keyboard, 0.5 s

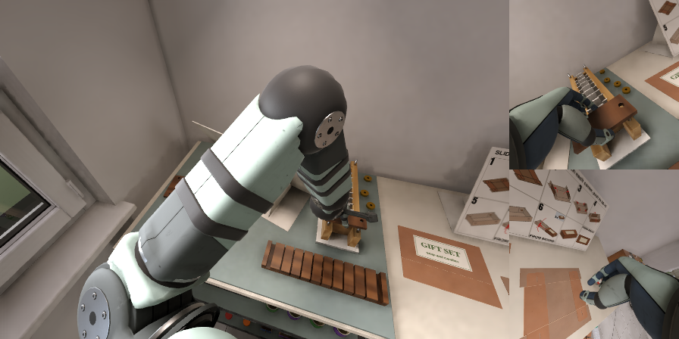R 736 471 103, 9 100 3, 93 -10 36, 6, tips 13 26 105, 13 52 106, 5 37 62, -8 34 55. L 262 542 350, 39 91 -12, -28 0 -96, 27, tips 14 -10 105, 13 -63 105, 6 -37 57, -8 -35 50. Base. Head 42 45. Camera 684, 0 71 71, 100 0 0

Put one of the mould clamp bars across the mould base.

L> d3 f6 s3 i1 e1 x15 thumb -1 -1 0
